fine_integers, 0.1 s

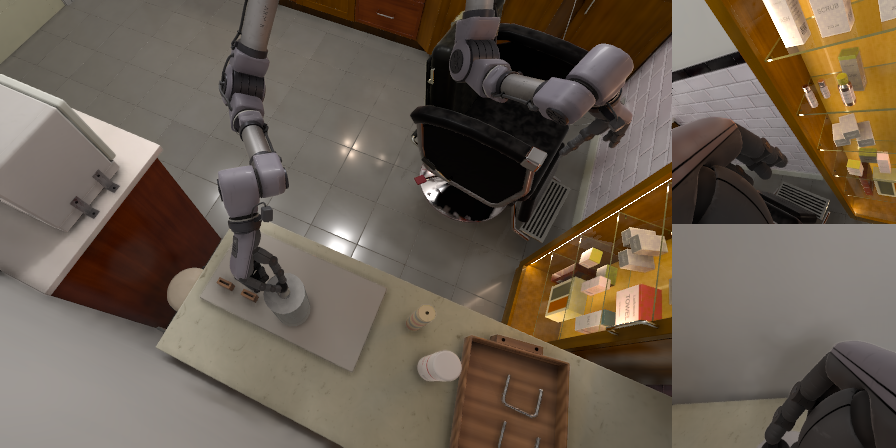R 603 -452 282, 50 46 -73, 55 -82 -14, 0, tips 15 34 124, 21 52 125, 5 43 75, -11 40 66, -27 38 59. L 557 285 379, 11 -5 -99, -5 -100 5, 96, tips 15 12 123, 26 -105 124, 5 -106 125, -16 -106 122, -40 -102 103. Base. Camera 829 -397 1054, -37 13 -92, 33 94 0
60328,-45182,28203,-25478,-6961,-9306,0,1497,3388,12430,2088,5246,12528,500,4319,7463,-1128,3981,6623,-2709,3780,5922,55664,28520,37881,30865,-688,1775,9600,1502,1197,12309,2592,-10542,12444,500,-10618,12530,-1612,-10636,12167,-3972,-10202,10318,0,0,0

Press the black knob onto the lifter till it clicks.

60329,-45188,28100,-25534,-6818,-9264,0,1497,3788,12430,2088,4946,12528,500,4321,7474,-1157,3961,6598,-2744,3801,6004,55662,28509,37878,30862,-689,1774,9600,1500,1195,12310,2592,-10540,12445,500,-10616,12531,-1612,-10635,12167,-3972,-10201,10319,18,-10,-3
